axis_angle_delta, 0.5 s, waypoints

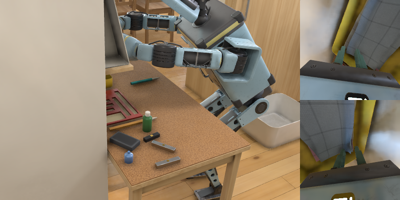R 777 -194 54, 59 -4 -81, 75 40 52, 30. L 729 8 54, 57 0 -82, -75 -39 -53, 30. Base. Camera 845 1503 796, -25 -83 -50, -96 26 4

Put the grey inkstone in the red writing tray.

right position: -6.6 -0.7 4.8; rotation: 0.54 0.72 0.43 6.4
left position: -6.7 -0.5 4.9; rotation: -0.59 0.79 -0.19 4.1
base: 0.0 0.0 0.0
